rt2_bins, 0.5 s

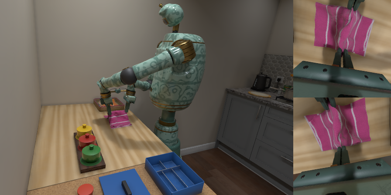R 302 -41 75, 15 4 -99, 31 -95 0, 2. L 419 2 69, -21 -7 -98, -33 94 0, 8. Base. Camera 351 1154 537, -15 -95 -28, -99 12 10

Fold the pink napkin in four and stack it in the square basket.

0 128 127 132 128 127 128 250 128 128 132 128 128 128 244 128 128 128
